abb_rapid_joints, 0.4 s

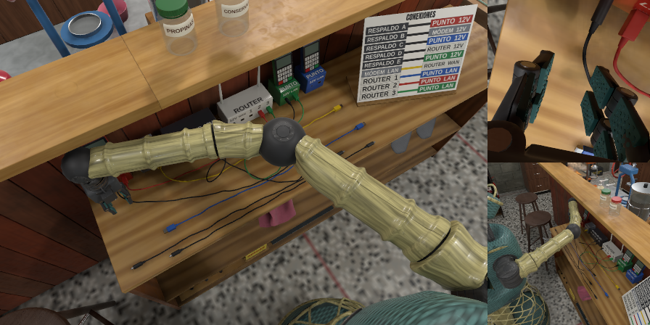R joints 93 -9 84 55 -84 -87 62, 828 306 66, 1 0 -100, 2 -100 0, 42. Torso joints 525. Base. Camera 293 189 958, 40 -26 -88, -59 -81 -3
MoveAbsJ [93.4,-8.9,84.4,54.6,-84.3,-86.9,62.1], vmax, fine, tool0;
g_MoveTo 42.2;
Set_torso [524.6];
Set_base [0.0,0.0,0.0];

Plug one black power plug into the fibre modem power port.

MoveAbsJ [93.5,-5.8,85.6,68.1,-84.7,-86.8,46.1], vmax, fine, tool0;
g_MoveTo 41.5;
Set_torso [522.2];
